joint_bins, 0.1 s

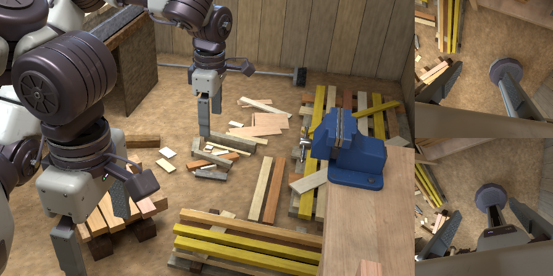R joints 152 0 -103 87 -84 62 173, 377 28 1138, 0 0 -100, 0 -100 0, 104. L joints -8 140 3 97 -71 47 111, 392 486 1041, 3 0 -100, 0 -100 0, 88. Torso joints 576. Camera 599 -269 1536, -23 79 -57, 96 28 0

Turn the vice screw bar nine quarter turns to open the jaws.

128 128 128 128 128 128 128 255 135 120 128 132 132 118 132 118 128
